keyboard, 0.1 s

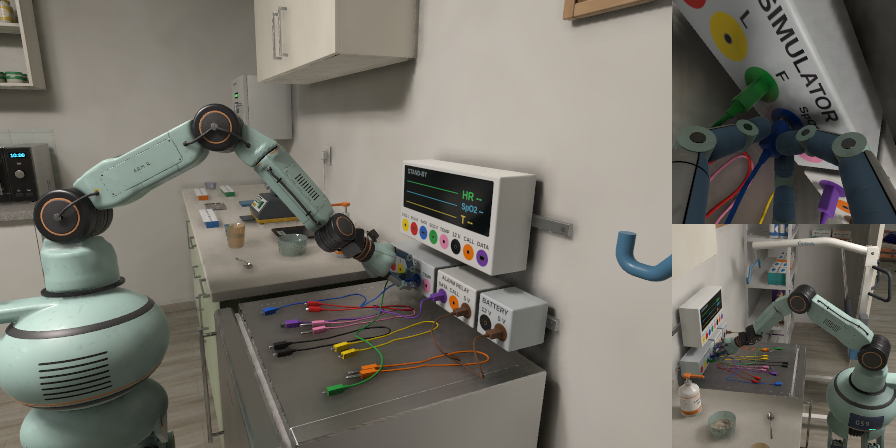R 190 399 1024, 77 56 31, 57 -40 -72, 12, tips 0 -21 146, 1 1 137, -17 10 146. Base. Camera 483, 0 24 97, 100 0 0

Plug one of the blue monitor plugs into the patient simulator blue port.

> a1 f1 z7 thumb 0 0 1 index 6 3 3
